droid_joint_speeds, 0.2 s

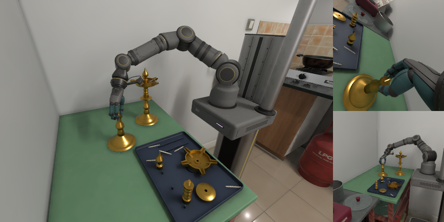R joints 56 56 55 80 -11 46 -65, 568 -81 144, 0 -1 -100, 64 77 0, 24, tips 13 20 104, 18 57 106, 4 57 106. Torso joints 576. Base. Camera 664 483 467, -44 -76 -48, -88 48 4

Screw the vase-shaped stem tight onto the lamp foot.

[0.01, -0.47, -0.25, 0.56, 0.14, -0.80, 0.86, 0.90, 0.004, 0.039, -0.009, -0.002, -0.024, -0.010, 0.000, -0.012, -0.004, 0.000, 0.000, 0.000, 0.00]
